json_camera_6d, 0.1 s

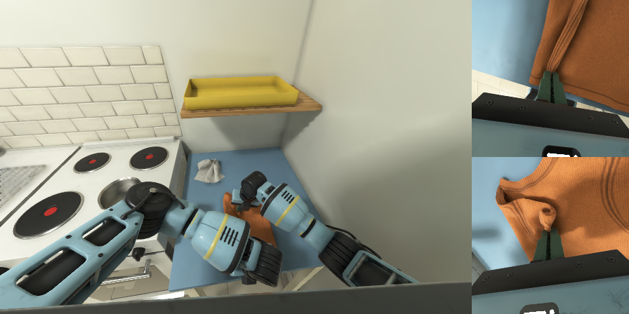R 18 231 702, -22 66 72, 97 17 14, 4. L 4 371 537, -33 55 77, 94 16 29, 2. Base. Head -3 40. Camera 1449, 0 -76 -64
{"right": {"position": [0.018, 0.231, 0.702], "rotation": [0.028, -0.730, 0.682, 0.974, 0.173, 0.145], "gripper": 0.004}, "left": {"position": [0.004, 0.371, 0.537], "rotation": [-0.041, -0.823, 0.566, 0.943, 0.155, 0.295], "gripper": 0.002}, "base": [0.000, 0.000, 0.000], "head": [-0.048, 0.700]}

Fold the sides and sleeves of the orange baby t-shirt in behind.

{"right": {"position": [0.019, 0.231, 0.702], "rotation": [0.029, -0.730, 0.683, 0.974, 0.174, 0.144], "gripper": 0.019}, "left": {"position": [0.004, 0.371, 0.537], "rotation": [-0.042, -0.823, 0.567, 0.943, 0.156, 0.295], "gripper": 0.017}, "base": [0.000, 0.000, 0.000], "head": [-0.047, 0.700]}
